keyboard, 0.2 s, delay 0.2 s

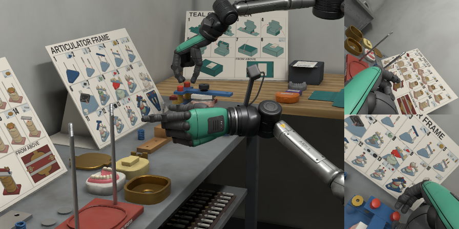R 39 334 1594, -2 100 1, -91 -2 40, 20, tips 15 29 124, 24 64 125, 6 64 125, -10 40 65, -21 39 59. L -26 310 1129, -87 1 50, 50 1 87, 63, tips 14 6 124, 15 -100 125, 6 -43 74, -10 -41 66, -21 -39 60. Base. Camera 479, 0 27 96, 100 1 0

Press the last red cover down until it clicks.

R> x1 L> x1
